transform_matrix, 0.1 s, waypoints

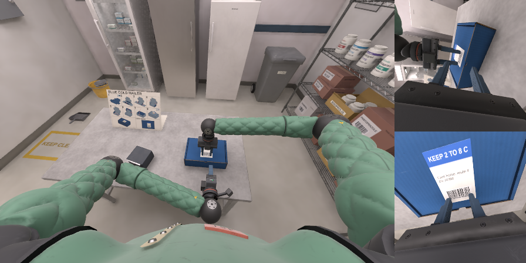R 574 -60 104, -18 2 -98, -9 -100 0, 40. L 440 -72 140, 93 -9 -35, -34 3 -94, 50. Base. Head 0 49. Camera 141 -2 812, 66 0 -76, 0 -100 0
right matrix: 0.980 -0.093 -0.175 0.574 -0.092 -0.996 0.016 -0.060 -0.176 0.000 -0.984 0.104; gripper: 0.040
left matrix: -0.095 -0.344 0.934 0.440 -0.996 0.033 -0.089 -0.072 0.000 -0.938 -0.345 0.140; gripper: 0.050
base: 0.000 0.000 0.000
head: -0.001 0.849

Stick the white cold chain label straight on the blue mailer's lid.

right matrix: 0.981 -0.094 -0.168 0.570 -0.093 -0.996 0.013 -0.103 -0.169 0.003 -0.986 0.164; gripper: 0.079
left matrix: -0.095 -0.342 0.935 0.441 -0.996 0.033 -0.089 -0.072 -0.001 -0.939 -0.344 0.140
base: 0.000 0.000 -0.001
head: 0.002 0.849
